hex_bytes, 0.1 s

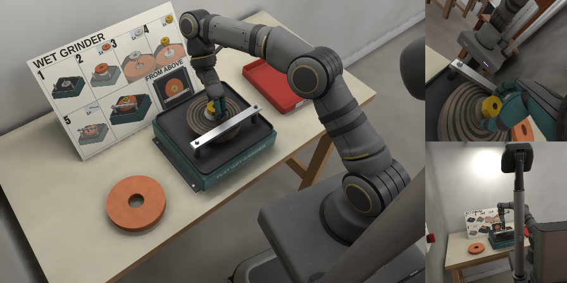R 17 731 634, 0 100 0, 34 0 -94, 47, tips 11 9 105, 20 68 105, 5 69 105. Base. Camera 881, 1 81 58, 100 -2 0

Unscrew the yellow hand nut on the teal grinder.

7FB8018037FF8028465FC800800800800800800800800800800800800
